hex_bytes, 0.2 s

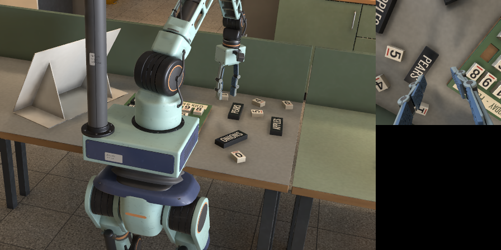R 188 755 1803, -1 100 0, -81 0 -59, 58. Base. Camera 850, 3 45 89, 100 -6 0

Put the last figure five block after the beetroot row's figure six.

92661E81A8137F6B0894C800800800
